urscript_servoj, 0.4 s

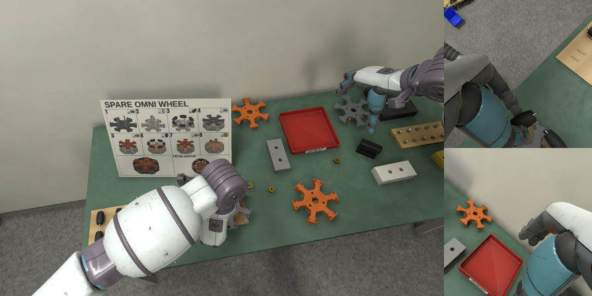R joints 104 62 -38 115 -112 98 -140, 704 -342 1104, 0 0 -100, 100 0 0, 119, tips 21 -14 152, 30 130 154, 6 130 155. L joints 125 41 -89 117 100 -102 -129, 615 117 906, 39 -14 -91, 81 -43 40, 6, tips 21 -40 153, 23 -78 154, 9 -55 79. Torso joints 326. Base. Camera 396 148 1687, 48 -16 -86, -36 -93 -3
servoj([1.8158, 1.0740, -0.6713, 2.0069, -1.9594, 1.7132, -2.4391]) # right
rq_move(0) # right
set_thumb([0.021, -0.014, 0.152]) # right
set_index([0.030, 0.130, 0.154]) # right
set_middle([0.006, 0.130, 0.155]) # right
servoj([2.1893, 0.7168, -1.5481, 2.0492, 1.7483, -1.7849, -2.2469]) # left
rq_move(241) # left
set_thumb([0.021, -0.040, 0.153]) # left
set_index([0.023, -0.078, 0.154]) # left
set_middle([0.009, -0.055, 0.079]) # left
set_torso([0.326])
set_base([0.000, 0.000, 0.0000])

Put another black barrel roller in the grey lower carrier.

servoj([1.8245, 1.0721, -0.6686, 2.0062, -1.9567, 1.7189, -2.4391]) # right
servoj([2.2274, 0.6428, -1.6972, 2.1129, 1.5735, -1.7394, -2.3571]) # left
rq_move(255) # left
set_thumb([0.022, -0.050, 0.150]) # left
set_index([0.024, -0.068, 0.152]) # left
set_torso([0.322])
set_base([0.000, 0.000, 0.0001])
